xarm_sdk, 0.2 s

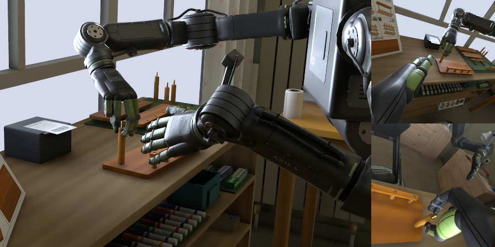R 510 -58 100, -5 5 -100, -65 76 7, 25, tips 15 27 124, 23 67 126, 6 67 125, -10 40 66, -21 39 59. L 337 204 157, -34 -75 -57, -93 37 7, 30, tips 56 -104 75, 26 -144 96, 5 -154 102, -17 -144 97, -39 -121 88. Base. Camera 371 1247 469, 0 -97 -26, -100 -1 6
right.set_servo_cartesian([509.9, -57.9, 100.0, 175.8, -0.3, -139.3])
right.set_gripper_position(221)
right.move_thumb(14.8, 26.9, 123.8)
right.move_index(23.4, 66.9, 125.6)
right.move_middle(5.9, 66.9, 125.4)
right.move_ring(-9.5, 39.8, 65.8)
right.move_little(-21.0, 39.4, 59.4)
left.set_servo_cartesian([337.5, 204.2, 156.7, 173.1, -54.9, -106.2])
left.set_gripper_position(264)
left.move_thumb(55.6, -103.8, 74.5)
left.move_index(26.4, -143.8, 96.4)
left.move_middle(4.8, -153.5, 102.2)
left.move_ring(-17.2, -144.5, 97.2)
left.move_little(-39.3, -120.6, 88.2)
base.move(0.0, 0.0, 0.0)

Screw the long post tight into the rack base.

right.set_servo_cartesian([509.9, -59.7, 100.0, 176.3, -0.5, -139.5])
right.set_gripper_position(224)
right.move_thumb(14.9, 26.9, 123.9)
right.move_index(23.5, 67.2, 125.6)
right.move_ring(-9.6, 39.8, 65.8)
right.move_little(-20.8, 39.4, 59.5)
left.set_servo_cartesian([336.7, 202.4, 157.4, 173.1, -54.9, -106.2])
left.set_gripper_position(261)
left.move_thumb(55.7, -103.8, 75.0)
left.move_index(26.4, -142.8, 96.9)
left.move_middle(4.8, -153.6, 102.1)
left.move_ring(-17.2, -144.5, 97.1)
left.move_little(-39.9, -123.0, 85.0)
base.move(-0.1, 0.1, 0.0)
